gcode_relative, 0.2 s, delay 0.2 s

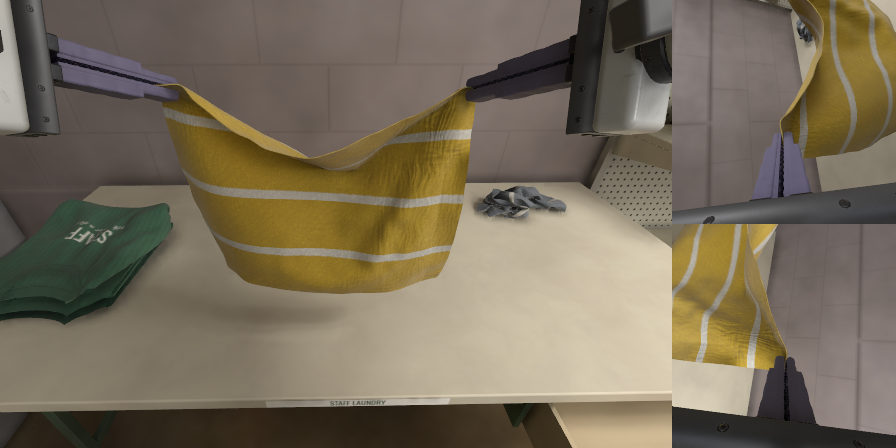R 566 -170 1264, 84 39 -38, 42 -1 91, 2. L 562 202 1265, 82 -44 -37, -42 -1 -91, 2. Base. Head 0 34. Camera 159 0 1347, 83 0 -56, 0 -100 0

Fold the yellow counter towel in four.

T1 G91 G1 X0.0 Y-0.1 Z0.4 A0.0 B0.0 C0.0 S3.9
T2 G91 G1 X0.0 Y0.0 Z0.0 A0.0 B0.0 C0.0 S4.0
